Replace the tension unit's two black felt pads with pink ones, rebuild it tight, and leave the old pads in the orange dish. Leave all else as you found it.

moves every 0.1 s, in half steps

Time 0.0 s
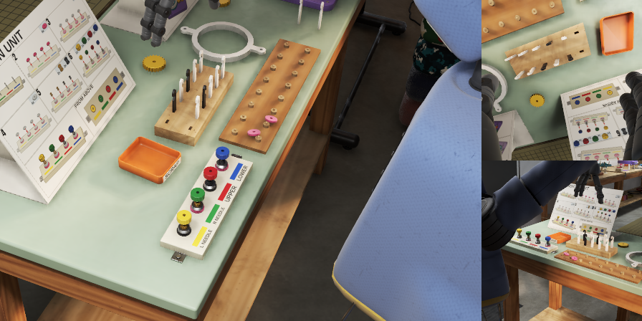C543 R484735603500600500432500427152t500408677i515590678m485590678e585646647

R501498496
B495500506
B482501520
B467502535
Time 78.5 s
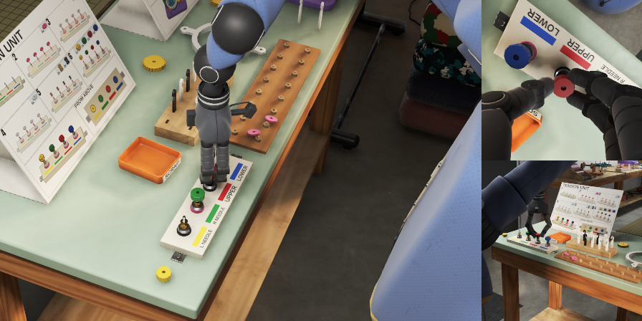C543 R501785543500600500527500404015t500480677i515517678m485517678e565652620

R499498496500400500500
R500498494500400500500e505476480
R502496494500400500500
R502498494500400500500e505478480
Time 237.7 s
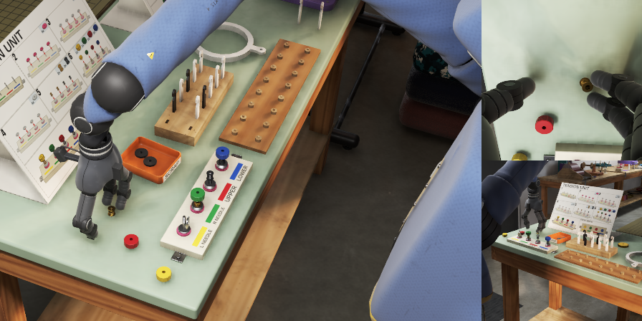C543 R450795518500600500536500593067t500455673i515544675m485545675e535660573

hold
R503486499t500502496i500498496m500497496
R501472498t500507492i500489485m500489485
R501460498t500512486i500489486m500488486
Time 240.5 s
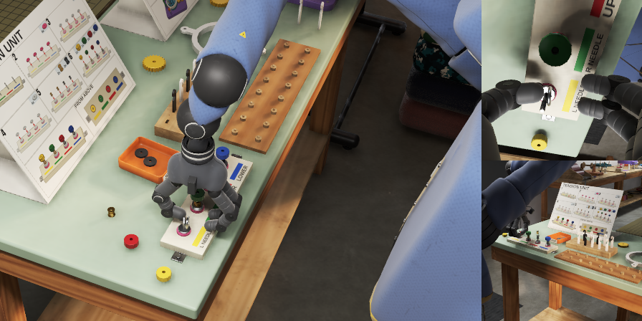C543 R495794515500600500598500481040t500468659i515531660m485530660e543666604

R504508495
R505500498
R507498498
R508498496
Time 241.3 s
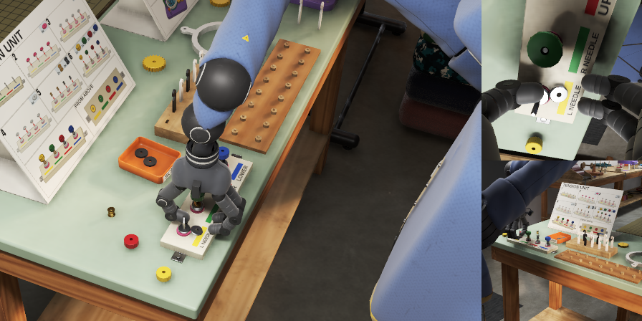C543 R497795514500600500598500481040t500468659i515531660m485530660e543667604

hold
R502498494500514500500
R503498491500526500500
R503500491501532498500
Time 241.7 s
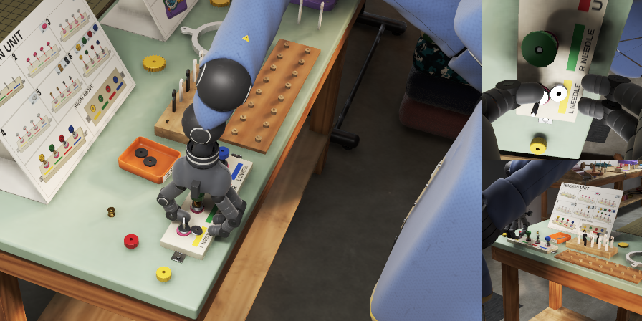C543 R498795514500600500596500472040t500468659i515531660m485530660e543668605

R505500491501532498500e495508496
R506500494502532501500
R508500494502532501500
R510500495500532500500
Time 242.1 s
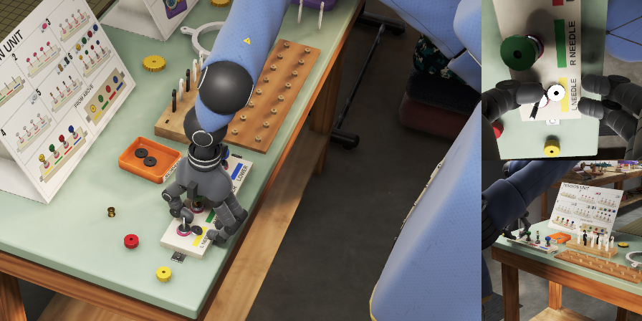C543 R499795513500600500586500450040t500468659i515531660m485530660e542669604

R508502496500530500500
R505504498500518500500
R504506495
R504508495
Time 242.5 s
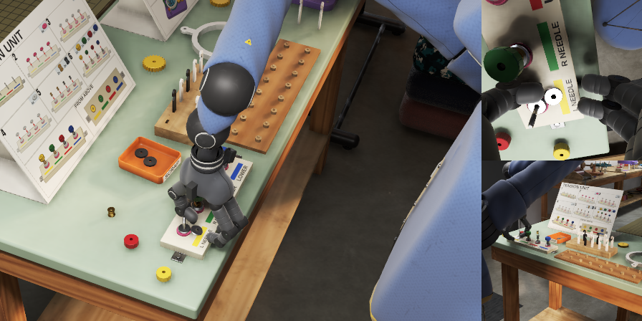C543 R500796513500600500579500438040t500468659i515531660m485530660e541671605

R504508495
R504504495
R505500493
R505498491
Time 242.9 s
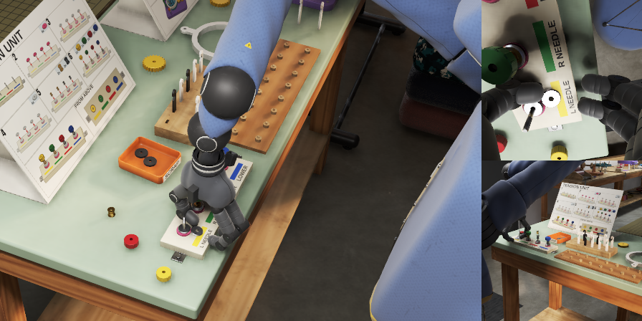C543 R500797512500600500579500438040t500468659i515531660m485530660e541672605

R507498492
R507498492
R505498491
R505498491
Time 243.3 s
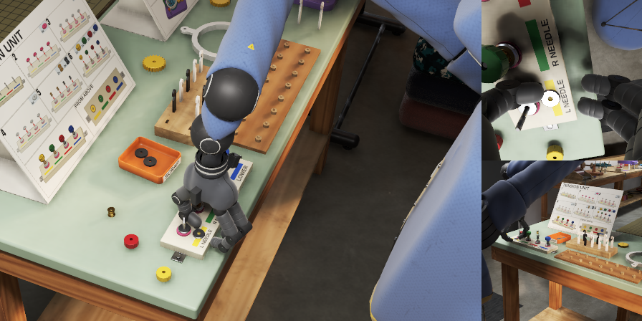C543 R502797511500600500579500438040t500468659i515531660m485530660e540672604

R505498493
R504498495
hold
hold
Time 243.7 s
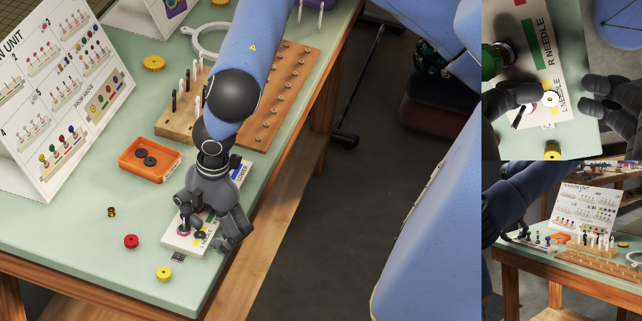C543 R502797510500600500579500438040t500468659i515531660m485530660e540672604

hold
R501482498t500505500i500495500m500495500
R500462500
R500446500t500505500i500495500m500495500e520466503
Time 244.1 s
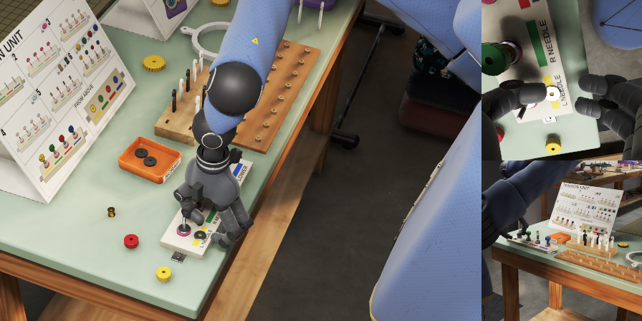C543 R502792510500600500579500438032t500472659i515527660m485526660e541670604

R499444497500494500500t500500499i500499500m500499500e522462499
R499456497500464500500t500502498i500498499m500498499e518464496
R497472497500430500500t500498500i500499500m500499500e516466491
R495482496501412498500t500500499i500498500m500498500
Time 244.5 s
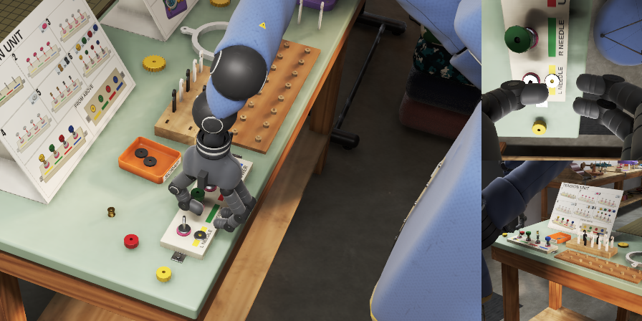C543 R502785510500600500592500461029t500474658i515525660m485524659e546662603

R491482495500408500500t500499501i500500501m500501501
R489486496500408500500t500502500i500499500m500499500
R487492495500408500500t500501501m500501500e509472480
R483496494500410500500e507474475
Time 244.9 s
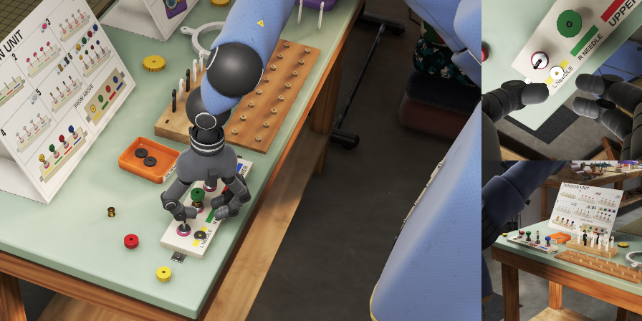C543 R499782510500600500594500535028t500474658i515524660m485524660e548655599

R483498494500416500500e504478478
R491500495500446500500
R497498497499480502500
hold
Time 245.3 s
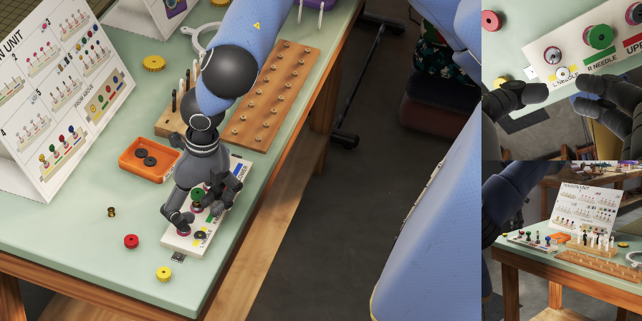C543 R497782509500600500578500563028t500474659i515524660m485525660e549652596

hold
hold
hold
R501518496
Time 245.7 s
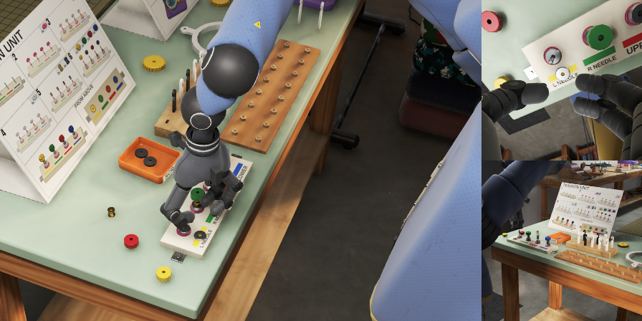C543 R497782509500600500578500563028t500474659i515524660m485525660e549652596

R503538497
R503554497
R501558496
R501548496
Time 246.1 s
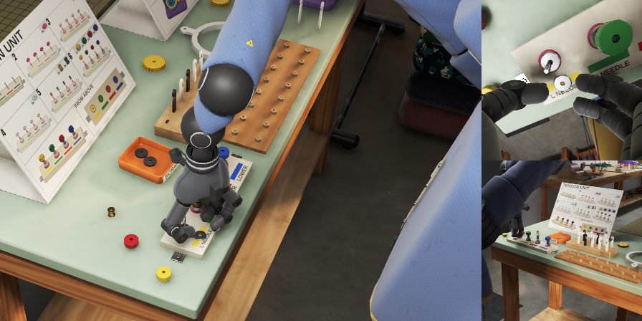C543 R498794509500600500578500563028t500474659i515524660m485525660e544658596

R503534497
R503516497
R501504498500500500500
hold
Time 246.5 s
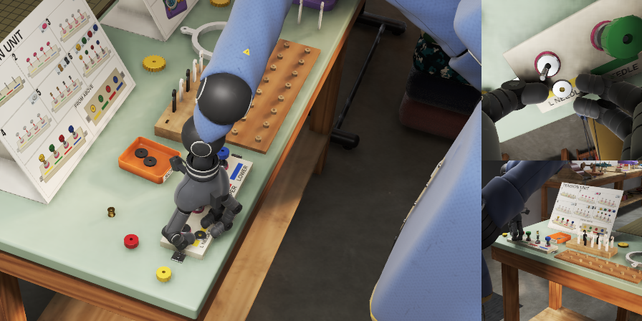C543 R498797509500600500578500563028t500474659i515524660m485525660e542662596

hold
Rt500504500i500496500m500496500
Rt500511500i500489500m500488500
Rt500502499i500499500m500499500
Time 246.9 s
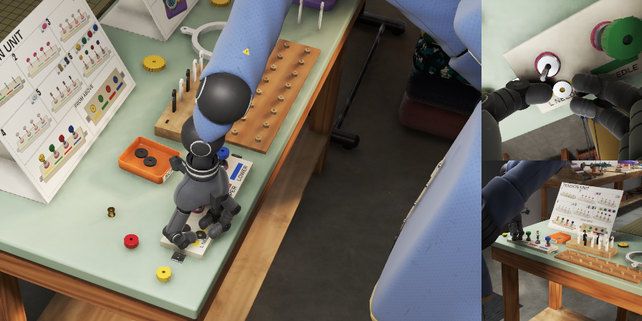C543 R498797509500600500578500563020t500478659i515520660m485521660e542662596

Rt500501500i500498500m500498500
Rt500502500i500496500m500495500
Rt500503500i500495500m500495500
Rt500504500i500495500m500495500
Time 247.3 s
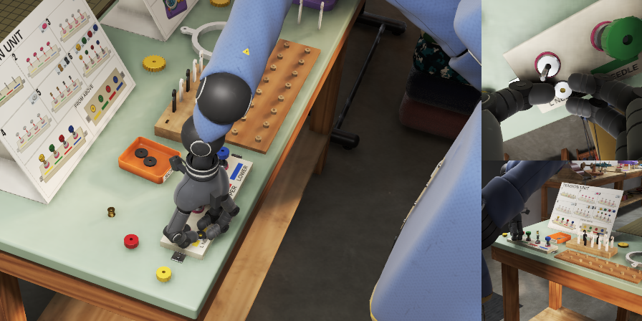C543 R498797509500600500578500563012t500481659i515516660m485516660e542662596

Rt500500499i500500499m500500499
Rt500502499i500498499m500498499
Rt500504497i500497498m500497498
Rm500496498
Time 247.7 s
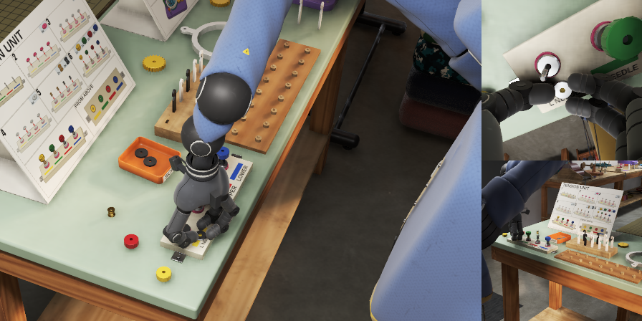C543 R498797509500600500578500563012t500481659i515515660m485515660e542662596

hold
Rt500505497i500496498
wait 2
R501476496
R501452496e520470499
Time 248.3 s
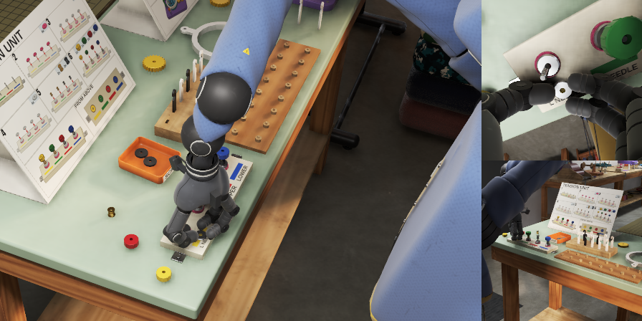C543 R498796509500600500578500563012t500481658i515515660m485515660e543661596

R501434498e529458497
R501432498500502500500
R499446497500514500500
R498462499501528498500
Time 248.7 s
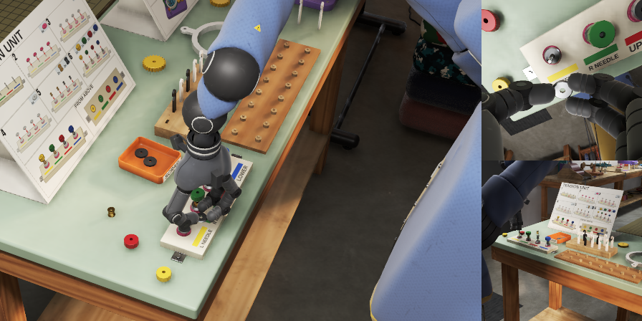C543 R498784509499600500579501562012t500481658i515515660m485515660e548653596

R497474501501534498500
R496472501500536500500
R496474501502536501500
R491474501502536501500
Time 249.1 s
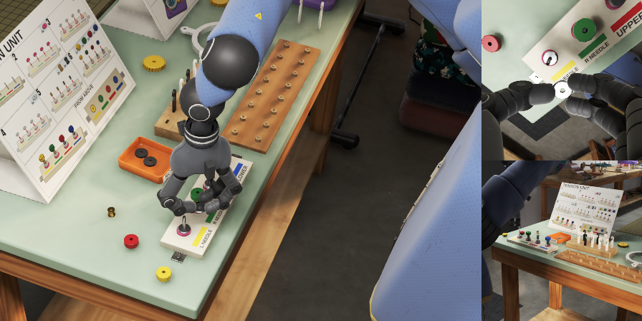C543 R497777510500600500593500537012t500481658i515515660m485515660e550652598

R486478504500536500500
R483482507501536498500
R480488508501536498500e497504501
R480492508502532501500
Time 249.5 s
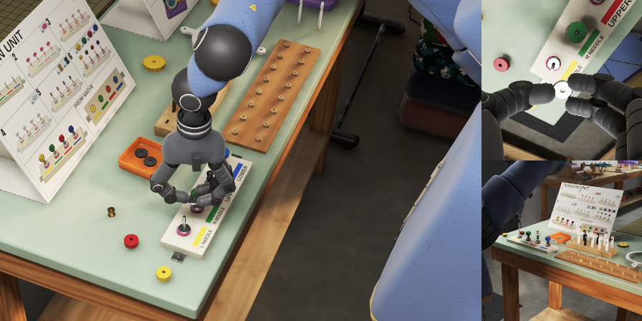C543 R493774511501600500599500511012t500481658i515515660m485515660e550653599

R486496504502520501500
R496498499
hold
hold
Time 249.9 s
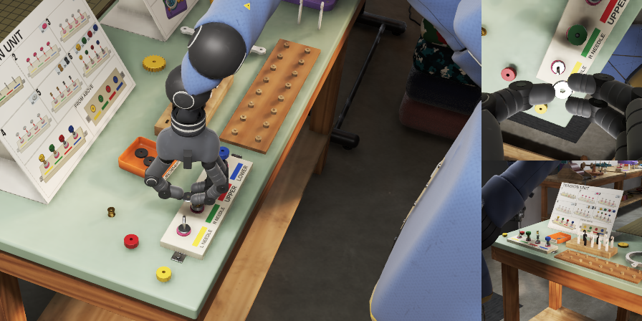C543 R491774512500600501600500502012t500481658i515515660m485515660e549653598

R496526499
R490552499
R490560499
R494546498
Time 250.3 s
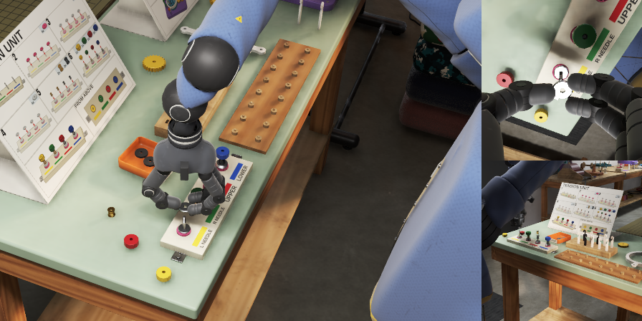C543 R490782512501600501600499503012t500481658i515515660m485515660e545658598

R501526498499502502500
R503506499
hold
hold
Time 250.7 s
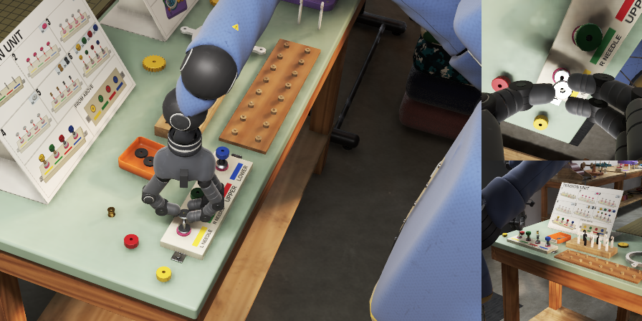C543 R490786512500600500600500502012t500481658i515515660m485515660e544661599

R499500496
R499504496
R501508498
R501508498
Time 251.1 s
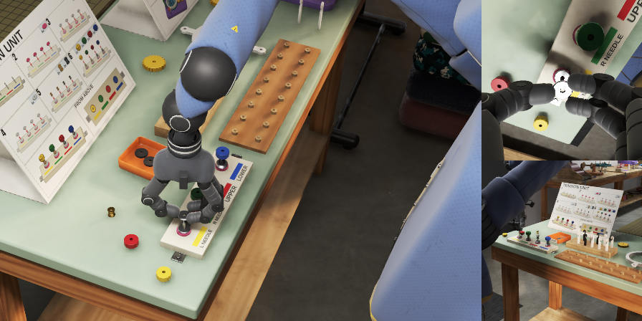C543 R490787512500600500600500502012t500481658i515515660m485515660e544662599

R501508498
R501510498
R501510498
R501510498
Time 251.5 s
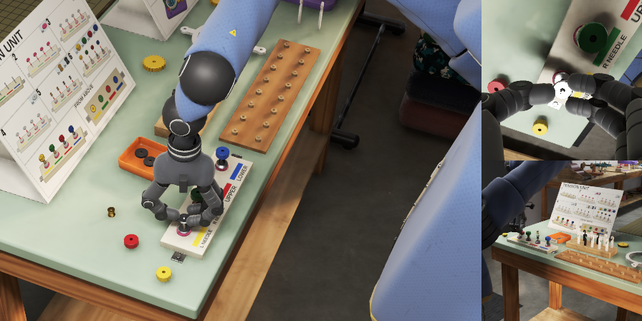C543 R489789512500600500600500502012t500481658i515515660m485515660e543663599

R501508498
R501510498
R501510498
R501510496e497504497
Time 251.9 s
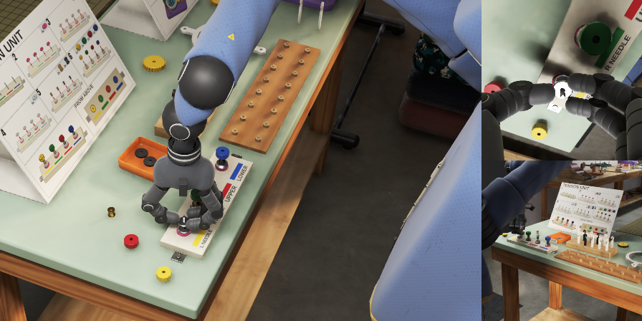C543 R489791512500600500600500502012t500481658i515515660m485515660e542665599

R501508496
R501508498
R501510498
R501510498
